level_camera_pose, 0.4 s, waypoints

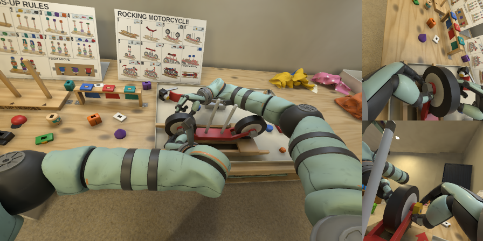R 45 357 343, -41 54 -74, -77 -63 -3, 11, tips 12 22 104, 13 56 105, 5 37 58. L 45 360 281, 28 30 91, 73 -69 0, 9, tips 13 -24 104, 13 -53 105, 6 -37 52. Base. Head -25 31. Camera 455, 9 73 68, 99 -13 0
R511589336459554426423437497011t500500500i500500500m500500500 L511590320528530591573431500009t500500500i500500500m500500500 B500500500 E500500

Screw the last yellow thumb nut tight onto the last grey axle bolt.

R511589336460554427422437496000t504529488i506469485m500500497 L511590321514539591593462502000t503470486i505528485 E501500
